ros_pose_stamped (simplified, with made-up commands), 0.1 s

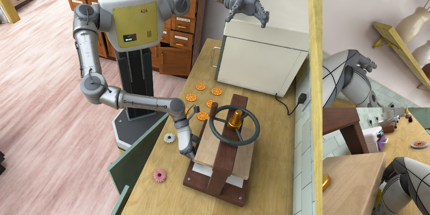R 783 89 959, 47 57 -67, 76 -65 -2, 31, tips 13 15 134, 16 78 135, 7 48 71, -11 45 63. L 532 318 1397, 80 -59 -9, -59 -80 -11, 104, tips 9 10 133, 25 -112 135, 6 -113 135, -11 -113 131. Camera 1166 -206 1801, -62 19 -76, 32 95 -2
right_pose: {position: {x: 0.7827, y: 0.0890, z: 0.9589}, orientation: {x: -0.832, y: -0.377, z: -0.365, w: 0.179}}
right_gripper: {position: 0.0314}
right_thumb: {thumb_x: 0.0127, thumb_y: 0.0150, thumb_z: 0.1340}
right_index: {index_x: 0.0162, index_y: 0.0776, index_z: 0.1353}
right_middle: {middle_x: 0.0069, middle_y: 0.0478, middle_z: 0.0714}
right_ring: {ring_x: -0.0108, ring_y: 0.0449, ring_z: 0.0634}
left_pose: {position: {x: 0.5321, y: 0.3176, z: 1.3970}, orientation: {x: 0.690, y: -0.267, z: 0.651, w: 0.174}}
left_gripper: {position: 0.1037}
left_thumb: {thumb_x: 0.0088, thumb_y: 0.0099, thumb_z: 0.1331}
left_index: {index_x: 0.0249, index_y: -0.1125, index_z: 0.1348}
left_middle: {middle_x: 0.0065, middle_y: -0.1126, middle_z: 0.1353}
left_ring: {ring_x: -0.0114, ring_y: -0.1132, ring_z: 0.1313}

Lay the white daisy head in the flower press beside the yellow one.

right_pose: {position: {x: 0.7678, y: 0.0724, z: 0.9692}, orientation: {x: -0.832, y: -0.377, z: -0.365, w: 0.179}}
right_gripper: {position: 0.0429}
right_thumb: {thumb_x: 0.0117, thumb_y: 0.0084, thumb_z: 0.1340}
right_index: {index_x: 0.0161, index_y: 0.0895, index_z: 0.1354}
right_middle: {middle_x: 0.0069, middle_y: 0.0472, middle_z: 0.0771}
right_ring: {ring_x: -0.0108, ring_y: 0.0438, ring_z: 0.0690}
left_pose: {position: {x: 0.5319, y: 0.3174, z: 1.3968}, orientation: {x: 0.689, y: -0.267, z: 0.650, w: 0.173}}
